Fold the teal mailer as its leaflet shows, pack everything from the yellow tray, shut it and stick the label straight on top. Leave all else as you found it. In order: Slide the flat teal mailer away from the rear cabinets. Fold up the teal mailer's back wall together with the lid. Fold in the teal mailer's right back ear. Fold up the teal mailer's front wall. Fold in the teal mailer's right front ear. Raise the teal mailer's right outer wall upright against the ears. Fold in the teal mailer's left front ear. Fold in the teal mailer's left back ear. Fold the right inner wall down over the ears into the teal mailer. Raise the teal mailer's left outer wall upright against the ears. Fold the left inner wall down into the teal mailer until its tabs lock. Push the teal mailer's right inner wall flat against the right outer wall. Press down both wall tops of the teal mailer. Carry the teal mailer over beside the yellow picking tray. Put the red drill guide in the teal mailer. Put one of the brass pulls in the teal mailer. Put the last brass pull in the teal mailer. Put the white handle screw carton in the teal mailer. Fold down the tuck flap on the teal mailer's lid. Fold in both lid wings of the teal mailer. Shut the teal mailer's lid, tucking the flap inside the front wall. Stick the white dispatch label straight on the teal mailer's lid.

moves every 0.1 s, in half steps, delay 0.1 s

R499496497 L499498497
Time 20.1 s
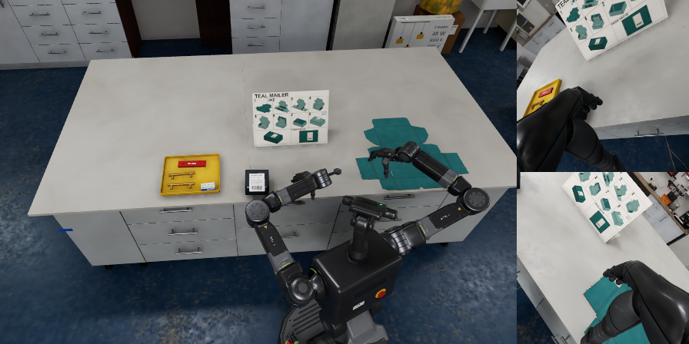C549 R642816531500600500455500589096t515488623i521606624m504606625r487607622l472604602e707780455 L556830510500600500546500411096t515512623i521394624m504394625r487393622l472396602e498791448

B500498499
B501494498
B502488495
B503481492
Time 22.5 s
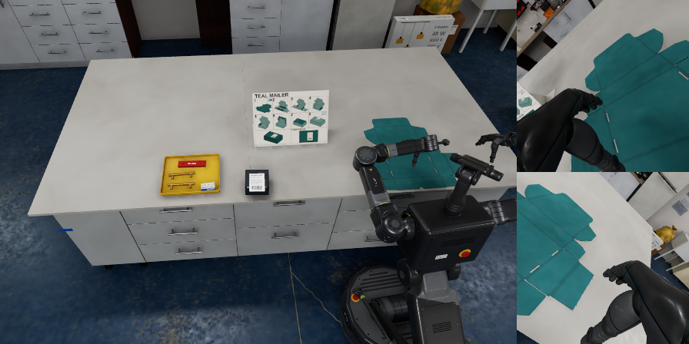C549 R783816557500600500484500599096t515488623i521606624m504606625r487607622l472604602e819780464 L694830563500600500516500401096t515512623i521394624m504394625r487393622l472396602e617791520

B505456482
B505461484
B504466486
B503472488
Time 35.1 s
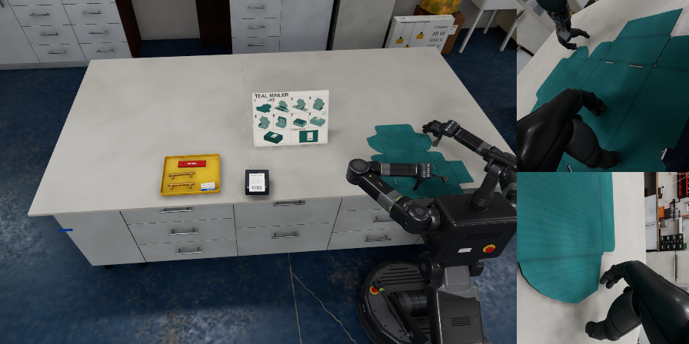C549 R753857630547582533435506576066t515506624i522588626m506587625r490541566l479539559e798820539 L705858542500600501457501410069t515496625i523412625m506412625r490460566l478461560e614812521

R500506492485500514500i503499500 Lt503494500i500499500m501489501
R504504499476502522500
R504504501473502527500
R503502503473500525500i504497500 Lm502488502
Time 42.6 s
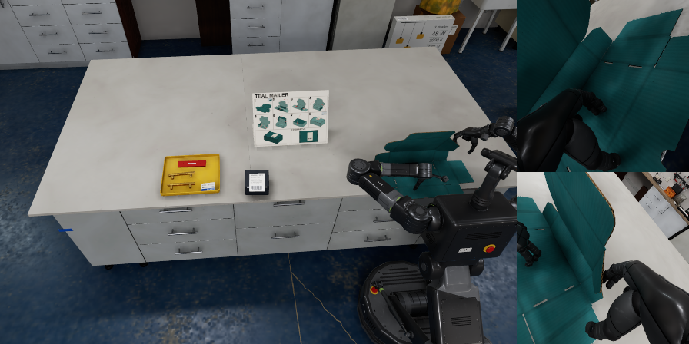C549 R756819564499600496441503581066t515506624i524588625m506587625r490541566l479539559e830810520 L706858543500600501457501410072t513498624i523413625m506410625r490459565l479461559e615812521

R511540426504470499500 L453492496497502501500t502492500i500503500m501503500
R507532452500474500500i500498501 L420482500500510500500t501481499i499510500m500510500r500500499l500499499
R503518471500482500500 L399474502500518500500t502467495i499517499m499517498r500500497l500500498
R500512481500488500500 L382480501500528500500t503458488i499523496m499523495l501500497
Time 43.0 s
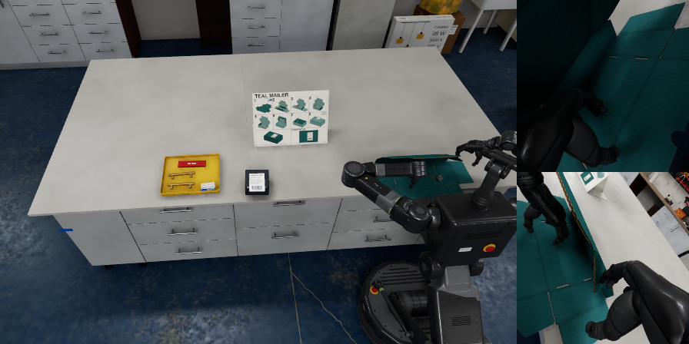C549 R758826552500600500428500570066t515506624i524587626m506587625r490541566l479539559e839813509 L696856543500600500453500412053t516484624i523418625m506415625r490459564l479461558e607811515

R501512484498488499500 L379488500500532500500t499508501i501499500m500500501r500500502l500500502e406484372
R504514487498488499500 L378494502501534498500t498520504i501493501m500496502r500500502l500500502
R504514489500488500500i500501500 L384494503501532498500t498527506i501489502m501491503r500500502
L426496502500520500500r500500501l500500501
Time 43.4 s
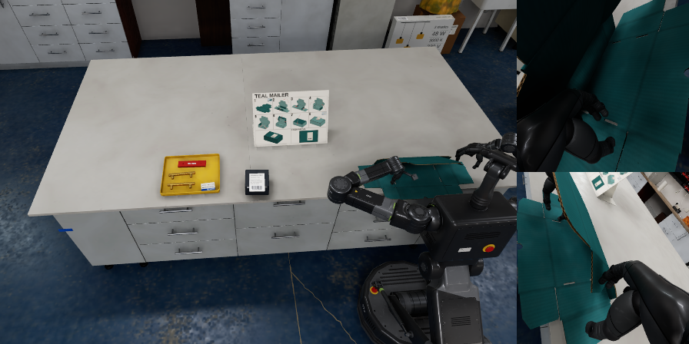C549 R758828549500600500423500564066t515506624i524586626m506587625r490541566l479539559e841814506 L672854543500600500435500424042t515479624i524423625m506422625r490459565l478461559e588808491

Ri500501499 L471498499t500504500m500499500
L498500499i500499500r500500501
Ri501501499
hold
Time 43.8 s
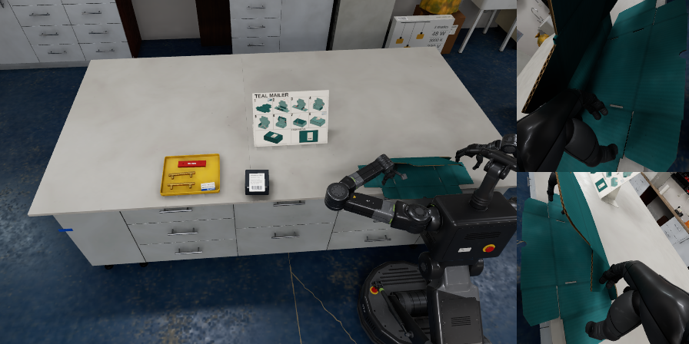C549 R758829548500600500422500562066t515506624i524587625m506587625r490541566l479539559e842814505 L666854543500600500431500428050t515486624i524421625m506421625r490460566l478461559e584808482

hold
R499506489500496500500 L454496500500514500500
R500518479500490500500i500500501 L406496504500528500500
R501536469500484500500 L379494506500534500500
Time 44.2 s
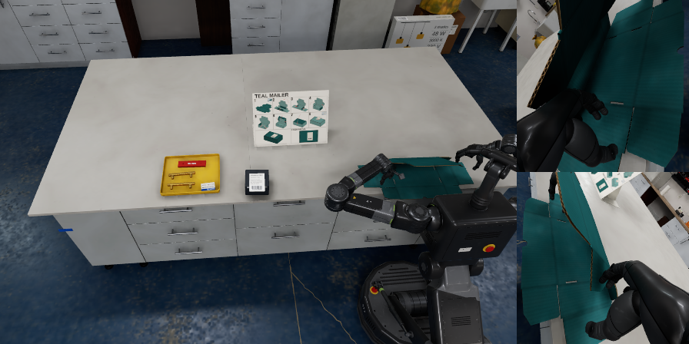C549 R759829548500600500421500561066t515506624i524588625m506587625r490541566l479539559e842814504 L661854544500600500427500432050t515486624i524421625m506421625r490460566l478461559e583808480

R501554463500478500500 L392496504500532500500
R506570462500474500500 L430496503500522500500
R507578464500472500500
R506578473500476500500
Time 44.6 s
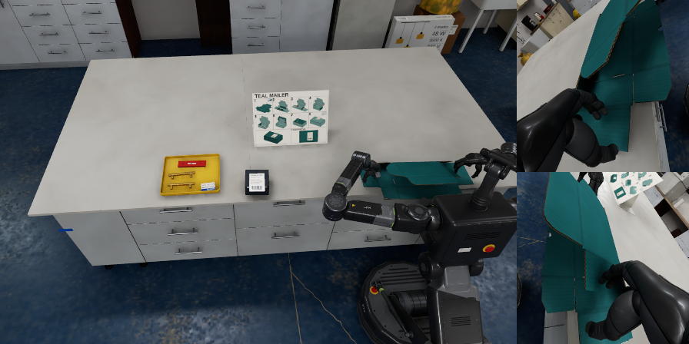C549 R759840541500600500412500548066t515506624i524587626m506587625r490541566l479539559e846816497 L642853545501600500416500446050t515486624i524421625m506421625r490460566l478461559e580808469

R503562482500484500500
R500502494500502500500
R498438506498520499500
R494400525500530500500i500500499
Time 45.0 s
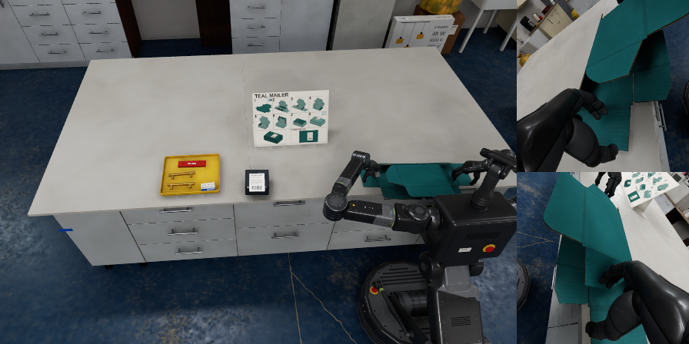C549 R759847538499600500410499543066t515506624i524587626m506587625r490541566l479539559e848817492 L643853545500600500416500446050t515486624i524421625m506421625r490460566l478461559e580808469

R493400544501532498500
R491412562501530498500e462486576 L500500500
R490424572500530500500i500501500e458482575
R491434583500530500500i500501500e454480572
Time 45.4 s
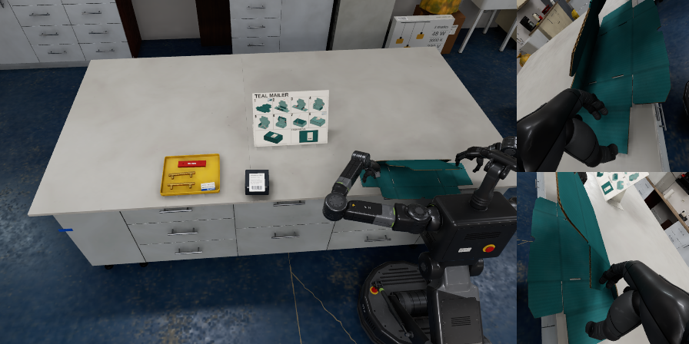C549 R758829547500600500421500561066t515506624i524587625m506587625r490541566l479539559e843815503 L643853545500600500416500446050t515486624i524421625m506421625r490460566l478461559e580808469

R492446586500530500500
R498458585500528500500
R513470579500524500500t500503500i500496501m501497500
R550486560502512501500t500509500i500490501m501492500
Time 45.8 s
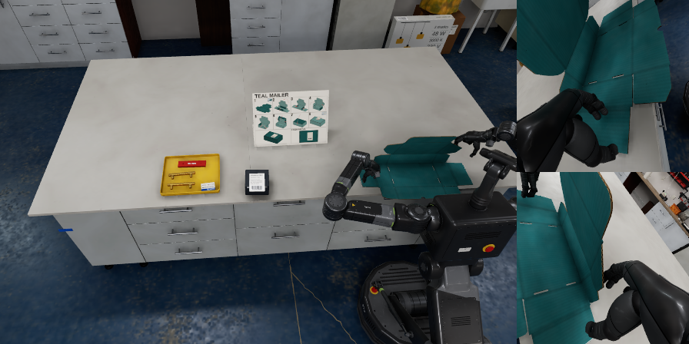C549 R757819564500600499434500575066t515506624i524587625m506587625r490541566l479539559e834811516 L643853545500600500416500446050t515486624i524421625m506421625r490460566l478461559e580808469

R586502540505500504500t500512500i500487500m500488500
R594524529512490508500t500512500i500489500m500488500
R575536528517482512500t500509500i500495500m500495500
R544530520512486510500t500502500i500496500m500495500
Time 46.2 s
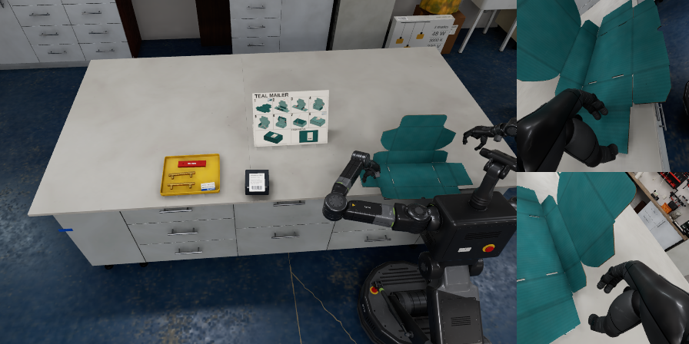C549 R771821573496600504434495574041t515519624i524574625m506575625r490541566l479539559e838813511 L643853545500600500416500446050t515486624i524421625m506421625r490460566l478461559e580808469

Rt500502500
Rt500504499i500496499m500496499
Rt500501500i500499500m500499500
hold
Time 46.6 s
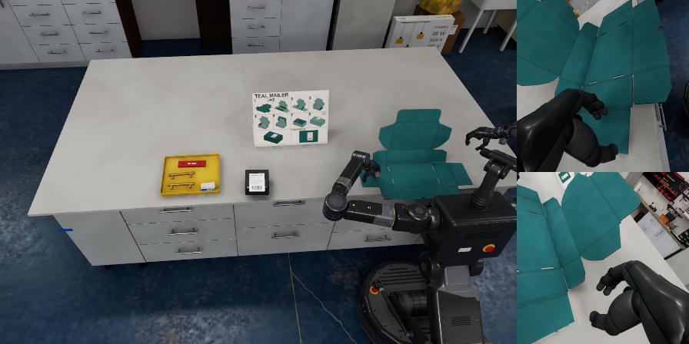C549 R775823575493599507430490571033t515523624i524570625m506571625r490541566l479539559e841815505 L643853545500600500416500446050t515486624i524421625m506421625r490460566l478461559e580808469

Rt500499500
hold
R501498496
L501496498
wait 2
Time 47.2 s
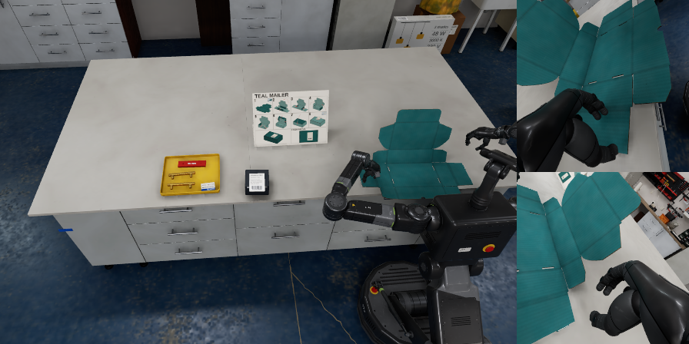C549 R775823575493599507430490571034t515522624i524571625m506571625r490541566l479539559e842815505 L643853545500600500416500446050t515486624i524421625m506421625r490460566l478461559e580808469

hold
R499496497
R499484496502498501500e498494499 L499488496502500501500e501496496
R499468496e494486500 L499470496e502490494
R502450494502500501500e487478502 L499450496e504482495
